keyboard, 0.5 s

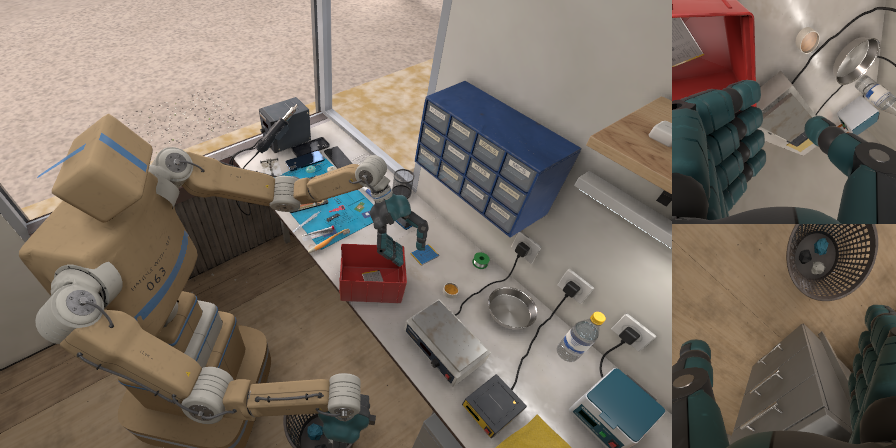R 13 1213 346, 0 100 0, 19 0 98, 156, tips 0 -96 181, 43 93 184, 14 93 184, -14 93 184, -43 93 184. L 213 996 803, 44 81 -39, 89 -45 8, 45, tips 0 37 180, 43 -34 183, 14 -34 183, -14 -34 183, -43 -34 183. Camera 1213, 0 74 67, 100 1 0

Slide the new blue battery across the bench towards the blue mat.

L> d80 f32 w100 i14 e12 l15
